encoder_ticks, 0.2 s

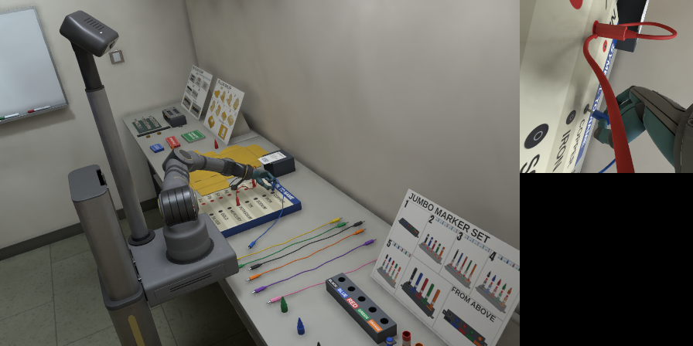R joints -80 82 -46 61 -26 41 42, 511 355 69, 42 -69 -59, 85 52 0, 2, tips 15 28 90, 15 48 92, 5 38 53. Torso joints 586. Base. Camera -114 -1189 981, 31 84 -45, 90 -41 -14
1141,2978,1529,2740,1754,2512,2523,2,15,28,90,15,48,92,5,38,53,586,0,0,2048

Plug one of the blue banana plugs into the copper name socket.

1107,2950,1521,2828,1739,2406,2538,0,17,39,85,17,38,85,5,38,53,586,0,0,2048
